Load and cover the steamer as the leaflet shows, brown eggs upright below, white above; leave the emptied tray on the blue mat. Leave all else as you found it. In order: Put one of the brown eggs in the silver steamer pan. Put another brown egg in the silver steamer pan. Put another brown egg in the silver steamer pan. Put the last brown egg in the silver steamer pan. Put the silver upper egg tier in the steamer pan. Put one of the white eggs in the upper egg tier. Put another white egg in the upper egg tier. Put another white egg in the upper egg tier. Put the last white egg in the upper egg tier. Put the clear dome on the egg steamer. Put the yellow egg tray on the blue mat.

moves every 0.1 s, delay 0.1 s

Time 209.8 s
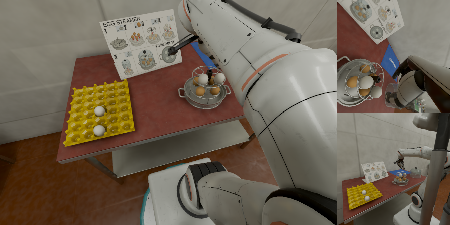C553 R545587381557581509489497599032t521529677i522604678m509562605r486556593l470556585e537538243

R446500497500482500500
R445501497499482501500t500499500
R445502496499482501500
R445501496499482501500
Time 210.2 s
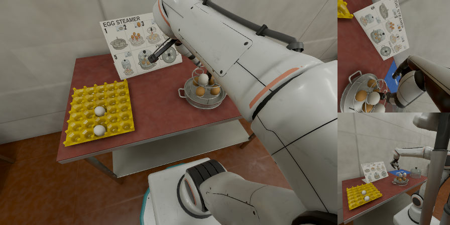C553 R521587381554581524463498593033t521529677i522604678m509562605r486557594l470556585e544538242

R447501495499482501500
R447501493499482501500
R447501490499482501500
R447501487499481502500
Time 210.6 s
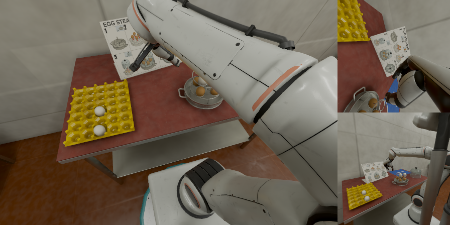C553 R498586379548580536440500580033t521529677i522604678m509562605r486557594l470556585e548538246

R448501484499481502500
R451500482499481501500
R452501479499481501500
R453501476499481501500
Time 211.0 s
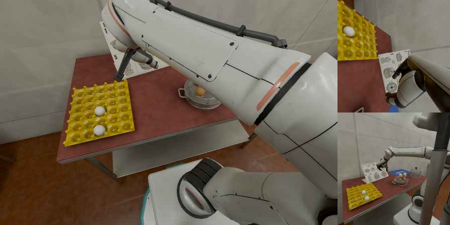C553 R475586371536580548420500559033t521529677i522604678m509562605r486557594l470556585e551538249

R455501473499481501500
R456501470499481501500
R458501468498481501500
R459501466498480501500
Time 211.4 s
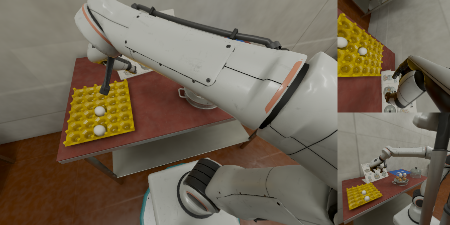C553 R455586359522580556406502534033t521529677i522604678m509562605r486557594l470556585e554538253

R460501465498481501500
R460501463498481501500
R461501463498481501500
R462502463498481501500
